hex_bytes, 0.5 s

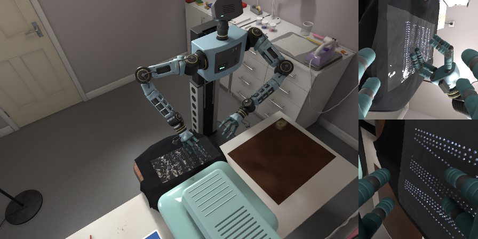R 11 1133 764, 51 64 -57, -43 77 47, 55, tips 19 -36 131, 19 35 131, -19 35 131, -19 -36 131. L 189 1083 851, -72 34 -61, -26 -94 -22, 89, tips 19 53 131, 19 -53 131, -19 -53 131, -19 53 131. Camera 1991, -6 74 67, 100 7 0

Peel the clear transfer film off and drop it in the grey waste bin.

800800800800800800665800800800800811803800821800800800800800800800800800800321800800800800800800800800800800800800
